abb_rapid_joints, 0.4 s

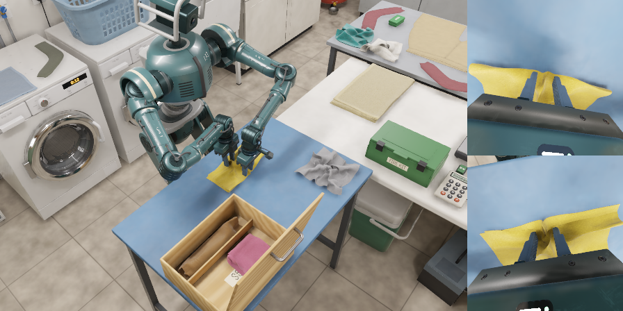R joints 65 21 -98 120 57 -88 96, 296 -21 815, 9 1 -100, -10 100 1, 31. L joints 80 12 -106 92 84 -73 -93, 391 -10 814, -8 -2 -100, 10 -99 1, 31. Torso joints 396. Base. Camera 1154 -869 2084, -49 50 -72, 74 67 -4
T_ROB_R: MoveAbsJ [65.4,20.8,-98.0,119.6,56.6,-87.6,95.8], vmax, fine, tool0;
T_ROB_R: g_MoveTo 31.3;
T_ROB_L: MoveAbsJ [80.0,11.9,-105.5,91.6,84.3,-72.7,-93.0], vmax, fine, tool0;
T_ROB_L: g_MoveTo 31.3;
Set_torso [396.3];
Set_base [0.0,0.0,0.0];

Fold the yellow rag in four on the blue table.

T_ROB_R: MoveAbsJ [65.1,21.0,-98.1,119.3,56.5,-87.1,95.5], vmax, fine, tool0;
T_ROB_R: g_MoveTo 22.8;
T_ROB_L: MoveAbsJ [79.7,12.1,-105.6,91.6,84.1,-72.3,-93.1], vmax, fine, tool0;
T_ROB_L: g_MoveTo 22.9;
Set_base [0.0,-0.3,0.0];
